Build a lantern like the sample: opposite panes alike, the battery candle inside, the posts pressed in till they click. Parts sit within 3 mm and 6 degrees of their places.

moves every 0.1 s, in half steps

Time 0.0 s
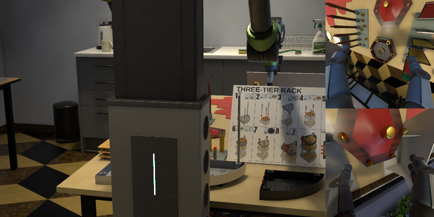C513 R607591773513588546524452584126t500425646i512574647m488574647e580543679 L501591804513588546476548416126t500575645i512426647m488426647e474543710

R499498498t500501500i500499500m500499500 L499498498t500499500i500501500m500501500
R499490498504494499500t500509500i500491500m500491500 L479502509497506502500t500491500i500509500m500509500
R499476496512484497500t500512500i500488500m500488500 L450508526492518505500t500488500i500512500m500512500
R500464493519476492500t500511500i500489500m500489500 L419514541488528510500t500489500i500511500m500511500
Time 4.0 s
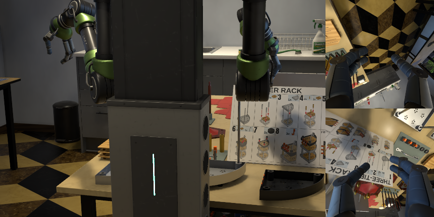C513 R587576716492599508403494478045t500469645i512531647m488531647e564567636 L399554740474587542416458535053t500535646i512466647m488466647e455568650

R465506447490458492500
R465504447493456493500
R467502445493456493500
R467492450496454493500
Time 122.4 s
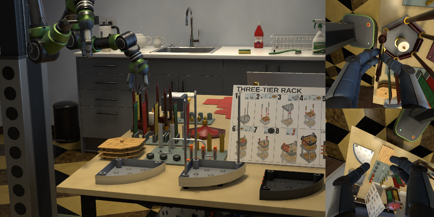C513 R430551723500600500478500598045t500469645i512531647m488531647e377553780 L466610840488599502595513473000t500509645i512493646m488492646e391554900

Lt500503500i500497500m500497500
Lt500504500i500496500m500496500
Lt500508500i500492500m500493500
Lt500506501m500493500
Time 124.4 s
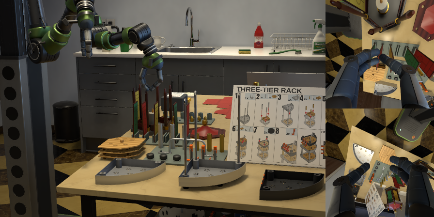C513 R430551723500600500478500598045t500469645i512531647m488531647e377553780 L484599799486599503596514476000t500508643i512491645m488491645e420548868

L535532408
L527526429
L515516458
L506506480
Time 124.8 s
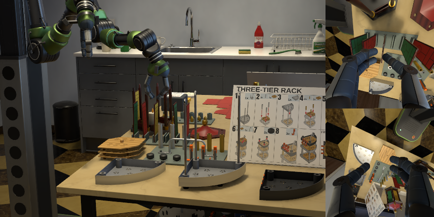C513 R430551722500600500478500598045t500469645i512531647m488531647e377553780 L489604785486599504596514477011t500515645i512487646m488487647e427541856

hold
hold
hold
hold
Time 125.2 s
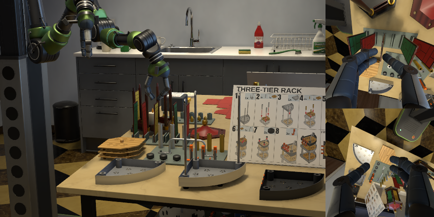C513 R430551723500600500478500598045t500469645i512531647m488531647e377553780 L489605785487599503596514477011t500515645i512487646m488487647e427541856

L500508502
L500518502
L500530502
L498536502
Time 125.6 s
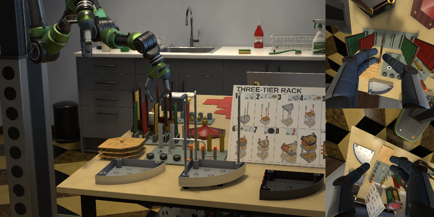C513 R430551723500600500478500598045t500469645i512531647m488531647e377553780 L490606784486599503596514477011t500515645i512487646m488487647e428540855

L498532502
L498522502t500496500i500504500m500505500
L498512502t500495500i500505500
Lt500495500i500505500m500506500
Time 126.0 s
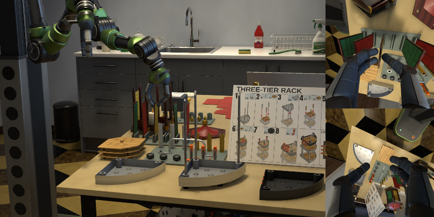C513 R430551723500600500478500598045t500469645i512531647m488531647e377553780 L490612784486599503596514477005t500512646i512489647m488490647e428540855

L498502502t500495500i500505500m500506500
Lt500499500i500505500
Lt500491496i500507497m500507497
Lt500482490i500513493m500514492
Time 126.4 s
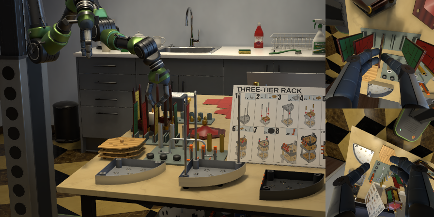C513 R430551723500600500478500598045t500469645i512531647m488531647e377553780 L490612784487599503596514477000t500510646i512493647m488493648e428540855

Lt500475484i500519489m500520488
L500496502t500476485i500518490m500519489
L498480502t500477486i500519490
L498462502t500477487m500520490
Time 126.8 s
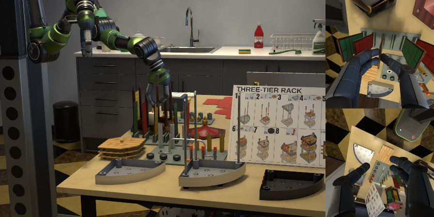C513 R430551723500600500478500598045t500469645i512531647m488531647e377553780 L490612784486599503596514477000t500508644i512493646m488493646e428540855

L498440502
L498426502
L498440502
hold
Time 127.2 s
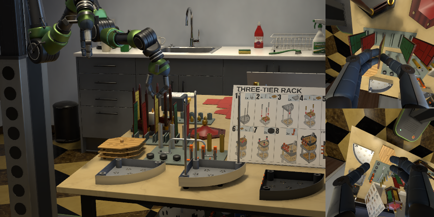C513 R430551723500600500478500598045t500469645i512531647m488531647e377553780 L490602784487599503596513477000t500508644i512493646m488493646e427541856

L497486505
hold
hold
hold
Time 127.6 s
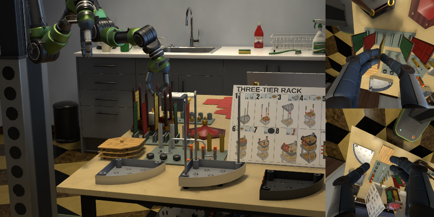C513 R430551723500600500478500598045t500469645i512531647m488531647e377553780 L490600784487599503596514477000t500508644i512493646m488493646e427541856

L519494533
L541490565500502500500
L558490596500504500500
L563490611
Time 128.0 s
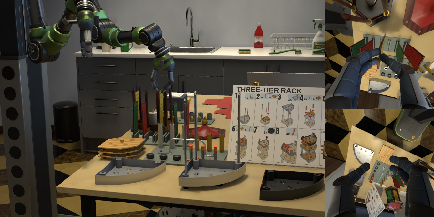C513 R430551723500600500478500598045t500469645i512531647m488531647e377553780 L495599792487599503596514476000t500508644i512493646m488493646e428542860

L561492622500504500500
L558492625500504500500
L550494628500506500500
L544494628
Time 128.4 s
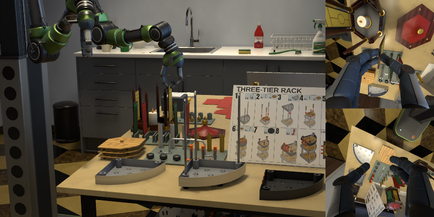C513 R430551723500600500478500598045t500469645i512531647m488531647e377553780 L505598812486599503596514474000t500508644i512493646m488493646e428546869

L525496624502504500500
L503500610
L476502571
L459504529
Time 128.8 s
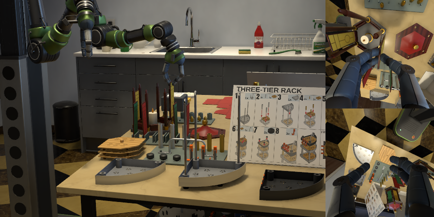C513 R430551723500600500478500598045t500469645i512531647m488531647e377553780 L506598830486599504595514473000t500508644i512493646m488493646e424549878

L462508504t500478488i500520489m500521489
L476512495
L491514496
L496514501
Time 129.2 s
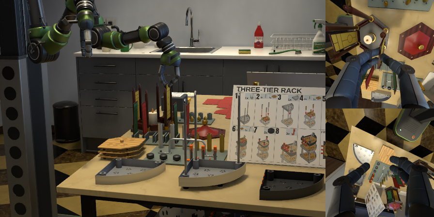C513 R430551723500600500478500598045t500469645i512531647m488531647e377553780 L502600830487599504595514472000t500508644i512493646m488493646e421550879

L498510502
hold
L498502502
hold
hold
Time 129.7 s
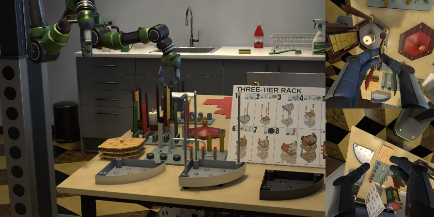C513 R430551723500600500478500598045t500469645i512531647m488531647e377553780 L502601830486599504595514472000t500508644i512493646m488493646e421550879

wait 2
L498500502
L497502503
L497506503
L497510503
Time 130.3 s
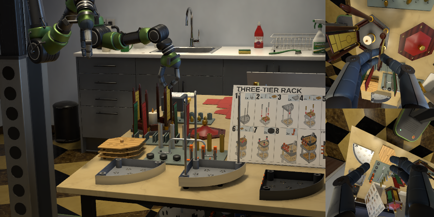C513 R430551723500600500478500598045t500469645i512531647m488531647e377553780 L502602830486599504595514473000t500508644i512493646m488493646e421550880

L498512500
L498514500
L498514500
L500512502
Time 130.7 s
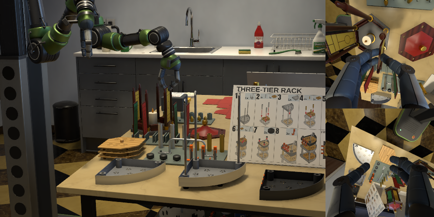C513 R430551723500600500478500598045t500469645i512531647m488531647e377553780 L502604830486599504595514473000t500508644i512493646m488493646e421550880

L500512502
L500514502
L500514502
L500514502
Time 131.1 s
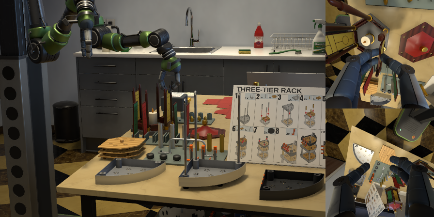C513 R430551723500600500478500598045t500469645i512531647m488531647e377553780 L503607830486599504595514473000t500508644i512493646m488493646e421550879

L500514502
L500514500
L498512500
L498512500
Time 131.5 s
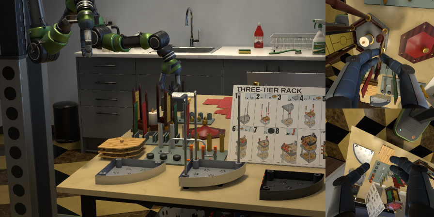C513 R430551723500600500478500598045t500469645i512531647m488531647e377553780 L503609830486599504595514473000t500508644i512493646m488493646e421550879

hold
hold
L498502502
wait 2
L498500502t500489495i500511495m500511495
Lt500501500i500501500m500501500
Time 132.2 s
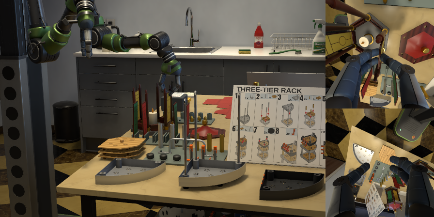C513 R430551723500600500478500598045t500469645i512531647m488531647e377553780 L503610830487599504595514473000t500508644i512493646m488493646e421550879

Lt500501500i500499500m500499500
Lt500502500i500497500m500497500
Lt500503500i500496500m500496500
Lt500508500i500492500m500491500
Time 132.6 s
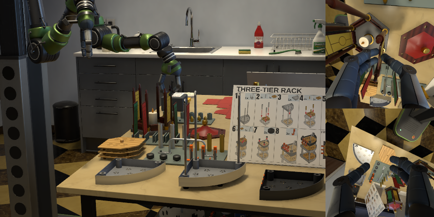C513 R430551723500600500478500598045t500469645i512531647m488531647e377553780 L503610830486599504595514473006t500512645i512489646m488489647e421550879

hold
hold
L498496500t500502501m500498500
L498492500
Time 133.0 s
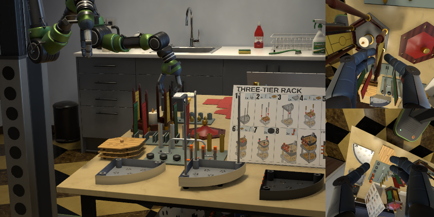C513 R430551723500600500478500598045t500469645i512531647m488531647e377553780 L503610830486599504595514473018t500518645i512483647m488483647e421550879

L498486502i500499500
L500476500
L502450489497498503500
L504426472491498504500
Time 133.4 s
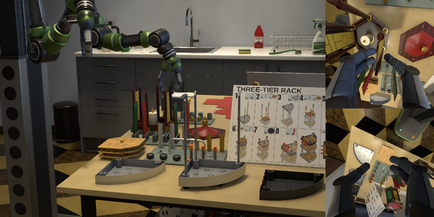C513 R430551723500600500478500598045t500469645i512531647m488531647e377553780 L503605829486599503595514473019t500518646i512483647m488483647e421550879

L510420443482496504500
L514434413477496505500t500496500i500504500m500504500
L517462390475494506500t500493498i500505499m500505499
L516488378473494508500t500497500i500503500m500503500
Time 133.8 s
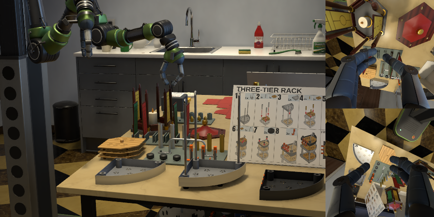C513 R430551723500600500478500598045t500469645i512531647m488531647e377553780 L506596814483598491595514474011t500514645i512486646m488486646e427548875

L516514374475496506500t500493497i500505498m500506498
L512528375480496504500t500501500i500500501m500500501
L510536377486498503500t500502501m500499501
L509538383m500498501
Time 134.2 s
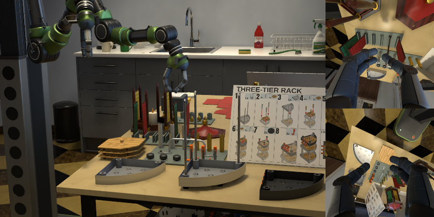C513 R430551723500600500478500598045t500469645i512531647m488531647e377553780 L508600793480596481595514474010t500514645i512486647m488487647e434542865

L509534402
L506526423
L504514454
L499506478
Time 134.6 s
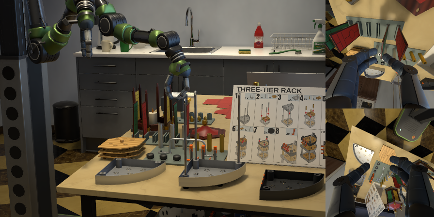C513 R430551722500600500478500598045t500469645i512531647m488531647e377553780 L509605781480596480595514474011t500515646i512486647m488487647e440534855

hold
hold
hold
hold
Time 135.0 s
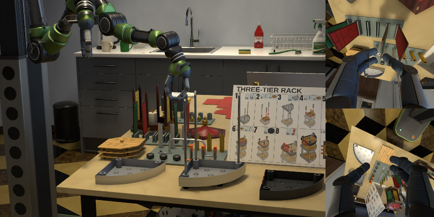C513 R430551723500600500478500598045t500469645i512531647m488531647e377553780 L509605780480596480596514474011t500515646i512486647m488487647e441534854

L498508502
L499518504
L499530504500498498500
L499536504
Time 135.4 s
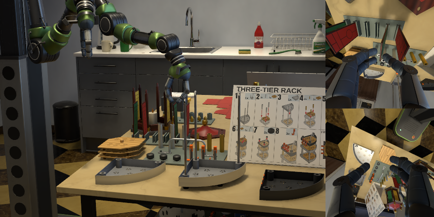C513 R430551723500600500478500598045t500469645i512531647m488531647e377553780 L509608780481596480596514474011t500515646i512486647m488487647e441534854

L498532502
L498522502500500500500t500496500i500505500m500505500
Lt500495500i500506500m500506500
L498504502t500495500i500506500m500506500
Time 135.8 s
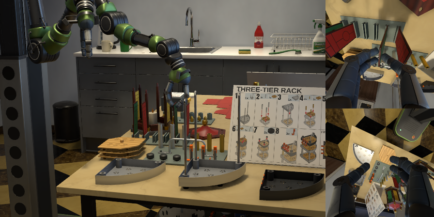C513 R430551723500600500478500598045t500469645i512531647m488531647e377553780 L509612780481596480596514474004t500511646i512490647m488491647e442532853

Lt500495500i500507500m500506500
Lt500499499i500502499m500502499
Lt500490495i500508496m500509496
Lt500481489i500515492m500516492
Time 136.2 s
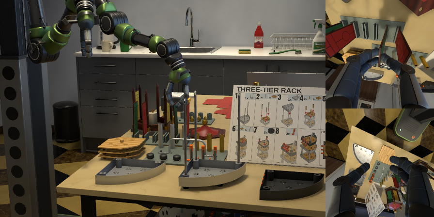C513 R430551723500600500478500598045t500469645i512531647m488531647e377553780 L509612780481596480596514474000t500510645i512493647m488493647e442532853

Lt500475485i500520489m500520489
L498496502
L498482502t500477487
L498464502
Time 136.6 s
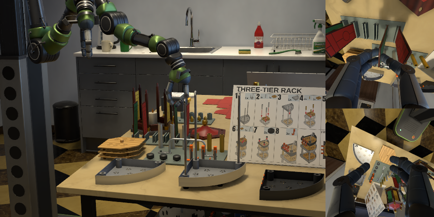C513 R430551723500600500478500598045t500469645i512531647m488531647e377553780 L509612780481596480596514474000t500508644i512493646m488493646e442533853

L498440502
L498426502
L498438502
hold
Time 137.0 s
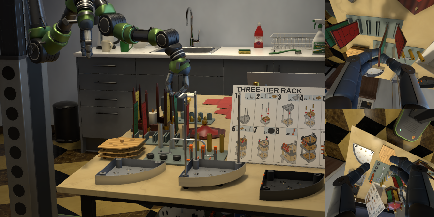C513 R430551723500600500478500598045t500469645i512531647m488531647e377553780 L509601780481596480596513475000t500508644i512493646m488493646e440534855

hold
hold
L498496502
hold
hold
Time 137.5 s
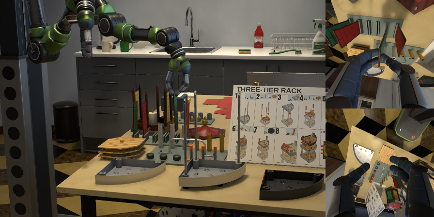C513 R430551723500600500478500598045t500469645i512531647m488531647e377553780 L509600780481596480596514474000t500508644i512493646m488493646e440535855

L477468517500486500500
L458438532500474500500
L438412544500462502500
L428402553500456502500
